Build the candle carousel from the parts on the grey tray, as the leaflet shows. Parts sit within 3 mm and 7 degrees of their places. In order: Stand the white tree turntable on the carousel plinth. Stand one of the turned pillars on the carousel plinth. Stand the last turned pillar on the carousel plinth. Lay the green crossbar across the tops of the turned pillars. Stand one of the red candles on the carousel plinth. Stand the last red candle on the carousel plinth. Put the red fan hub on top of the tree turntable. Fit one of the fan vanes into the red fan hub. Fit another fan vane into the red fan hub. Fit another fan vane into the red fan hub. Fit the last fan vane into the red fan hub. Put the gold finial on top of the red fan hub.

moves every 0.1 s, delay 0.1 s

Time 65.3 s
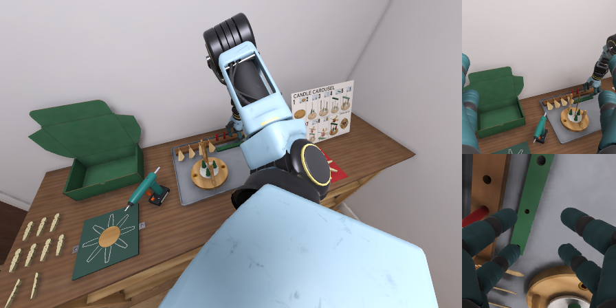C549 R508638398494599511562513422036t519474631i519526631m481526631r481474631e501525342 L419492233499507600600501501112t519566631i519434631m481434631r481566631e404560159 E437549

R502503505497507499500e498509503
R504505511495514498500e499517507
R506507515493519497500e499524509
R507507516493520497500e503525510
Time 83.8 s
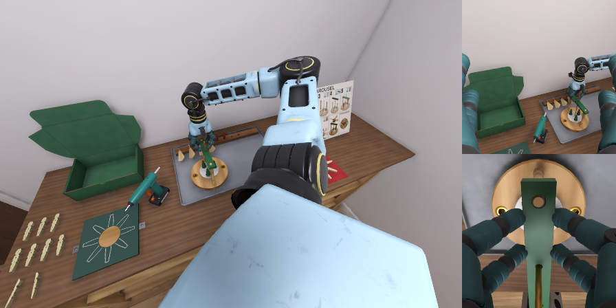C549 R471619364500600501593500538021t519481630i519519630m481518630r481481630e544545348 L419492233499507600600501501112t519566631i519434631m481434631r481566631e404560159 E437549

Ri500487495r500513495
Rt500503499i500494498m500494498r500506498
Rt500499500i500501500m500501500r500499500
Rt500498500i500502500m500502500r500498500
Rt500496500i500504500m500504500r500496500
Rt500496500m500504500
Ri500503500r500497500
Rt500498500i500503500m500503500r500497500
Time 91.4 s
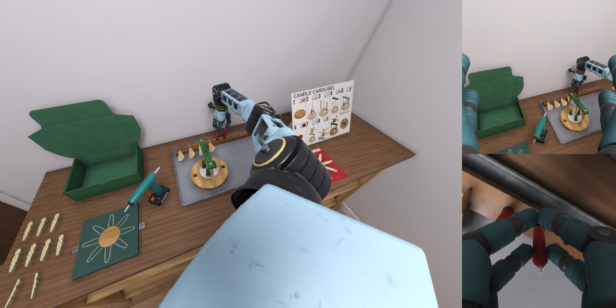C549 R488639417495600505563500577000t519493630i519506630m481514631r481487631e526576347 L419492233499507600600501501112t519566631i519434631m481434631r481566631e404560159 E437549

R469440480500496500500
R455453472500494500500
R446468467499493500500
R439482463499492500500
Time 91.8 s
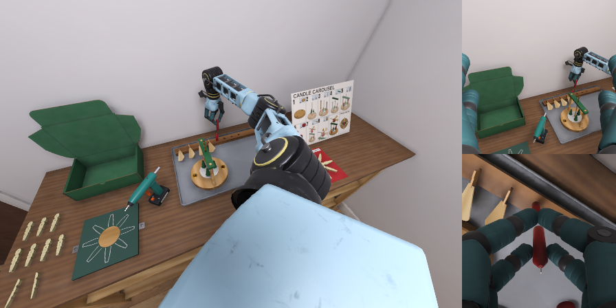C549 R477622411494600505560499580000t519493630i519506630m481514631r481487631e528572348 L419492233499507600600501501112t519566631i519434631m481434631r481566631e403560159 E437549

R437491460499491500500e466510496
R439495454500491500500e471512494
R445498447500490500500e477514493
R457498438500490501500e491515494
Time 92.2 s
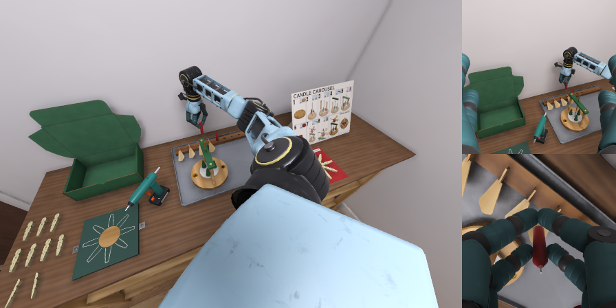C549 R458619399495600504552500585000t519493630i519506630m481514631r481487631e520574348 L419492233499507600600501501112t519566631i519434631m481434631r481566631e404560159 E437549

R470499432500489501500e503516494
R486499427499489501500
R500500425499490500500
R513500424499490500500
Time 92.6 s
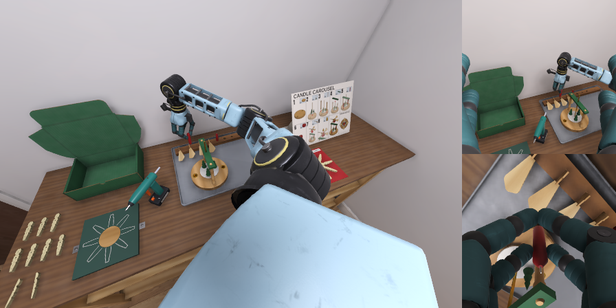C549 R448619378494600504542499591000t519493630i519506630m481514631r481487631e520579346 L419492233499507600600501501112t519566631i519434631m481434631r481566631e404560159 E437549

R521501425499491500500
R525507427498491500500
R526516430498492500500
R523532440498493499500
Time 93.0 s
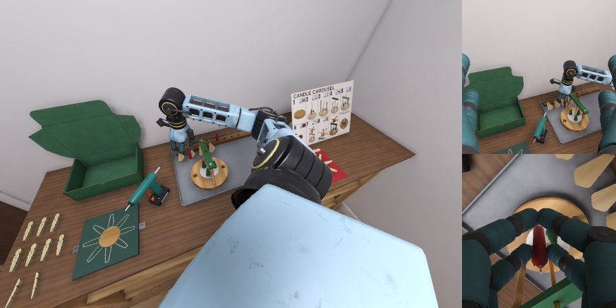C549 R453620355493600504533499595000t519493630i519506630m481514631r481487631e531580345 L419492233499507600600501501112t519566631i519434631m481434631r481566631e404560159 E437549

R519545452498495499500e521509492
R513548469e513513491
R508544482499498500500
R504529492
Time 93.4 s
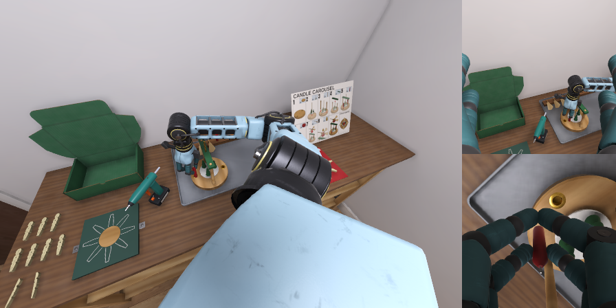C549 R459633341493600502528500596000t519493630i519506630m481514631r481487631e538581344 L419492233499507600600501501112t519566631i519434631m481434631r481566631e404560159 E437549

hold
hold
hold
hold
